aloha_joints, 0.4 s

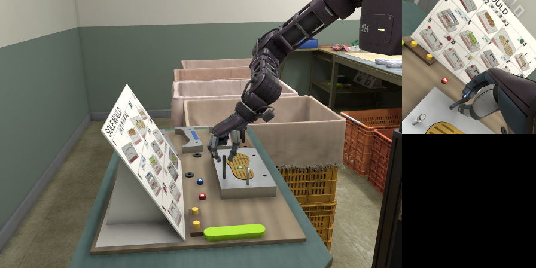R joints 43 40 -85 113 6 -76 88, 436 -90 101, 5 1 -100, 100 -7 4, 18, tips 12 24 105, 20 55 105, 6 55 105, -8 34 54, -18 34 49. Torso joints 809. Base. Camera 607 784 483, -12 -93 -34, -99 13 -2
[0.749, 0.691, -1.487, 1.973, 0.112, -1.326, 1.533, 0.22, 0.012, 0.024, 0.105, 0.020, 0.055, 0.105, 0.006, 0.055, 0.105, -0.008, 0.034, 0.054, -0.018, 0.034, 0.049, 0.809, 0.000, 0.000, 0.000]

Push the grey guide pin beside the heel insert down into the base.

[0.757, 0.612, -1.479, 1.941, 0.163, -1.383, 1.512, 0.22, 0.012, 0.024, 0.105, 0.019, 0.054, 0.105, 0.005, 0.056, 0.105, -0.008, 0.034, 0.055, -0.018, 0.033, 0.050, 0.809, 0.000, 0.000, 0.000]
